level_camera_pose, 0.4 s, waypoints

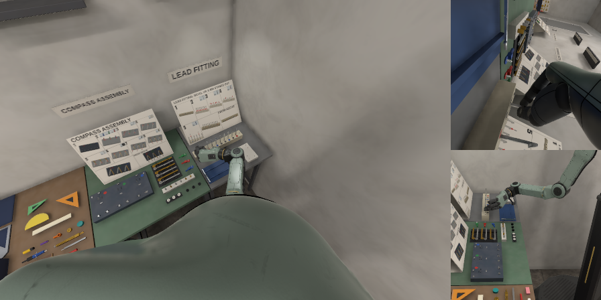R -157 817 549, -52 41 75, -85 -13 -51, 0, tips 21 47 148, 22 67 151, 8 53 81, -13 50 71. Base. Head 14 56. Camera 1689, 0 83 56, 100 0 0
R461704387448541575415487449000t500500500i500500500m500500500r500500500 B500500500 E500500

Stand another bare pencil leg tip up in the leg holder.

R461707387448541575415487449000t500499500i501500500m500500499
